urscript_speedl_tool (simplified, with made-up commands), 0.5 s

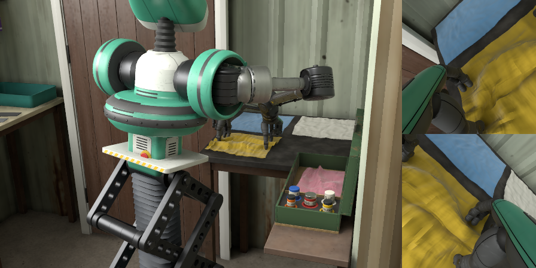R 239 691 1765, -1 100 -3, 26 3 96, 61, tips 15 9 124, 23 85 125, 7 85 126, -10 40 66, -22 39 60. L 67 691 1842, -1 100 -3, -41 -4 -91, 61, tips 15 -8 124, 24 -85 125, 6 -84 125, -10 -40 66, -22 -39 59. Base. Camera 1487, -1 34 94, 100 3 0

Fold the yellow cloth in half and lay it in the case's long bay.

right: speedl(in_tool([0.002, -0.017, 0.001, 0.00, 0.00, 0.00]), a=5)
right: rq_move(97)
right: set_thumb([0.000, 0.000, 0.000])
right: set_index([0.000, 0.000, 0.000])
right: set_middle([0.000, 0.000, 0.000])
right: set_ring([0.000, 0.000, 0.000])
right: set_little([0.000, 0.000, 0.000])
left: speedl(in_tool([0.000, 0.019, 0.002, 0.00, 0.00, 0.00]), a=5)
left: rq_move(96)
left: set_thumb([0.000, 0.000, 0.000])
left: set_index([0.000, 0.000, 0.000])
left: set_middle([0.000, -0.001, 0.002])
left: set_ring([0.000, 0.000, 0.000])
left: set_little([0.000, 0.000, 0.000])
set_base([0.000, 0.000, 0.000])
